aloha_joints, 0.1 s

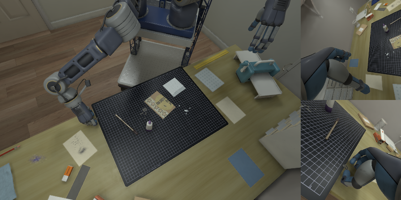R joints -18 84 -58 71 -70 -78 80, 818 -131 8, -14 15 -98, 72 70 0, 12, tips 14 22 91, 14 57 92, 5 37 63, -9 34 56. L joints 47 0 -1 119 42 42 -75, 532 373 356, 0 0 -100, -100 0 0, 81, tips 13 10 103, 18 -89 104, 3 -89 105, -11 -90 102. Torso joints 414. Camera 1008 152 666, -47 -9 -88, -26 97 5
[0.816, 0.006, -0.023, 2.075, 0.729, 0.737, -1.312, 1.00, 0.013, 0.010, 0.103, 0.018, -0.089, 0.104, 0.003, -0.089, 0.105, -0.011, -0.090, 0.102, -0.312, 1.464, -1.018, 1.236, -1.225, -1.368, 1.390, 0.15, 0.014, 0.022, 0.091, 0.014, 0.057, 0.092, 0.005, 0.037, 0.063, -0.009, 0.034, 0.056, 0.414]

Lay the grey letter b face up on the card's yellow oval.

[0.816, 0.007, -0.023, 2.077, 0.731, 0.735, -1.314, 1.00, 0.013, 0.010, 0.103, 0.018, -0.089, 0.104, 0.003, -0.089, 0.105, -0.011, -0.090, 0.102, -0.307, 1.484, -1.015, 1.222, -1.210, -1.361, 1.387, 0.15, 0.014, 0.022, 0.091, 0.014, 0.057, 0.092, 0.005, 0.037, 0.062, -0.009, 0.034, 0.055, 0.415]
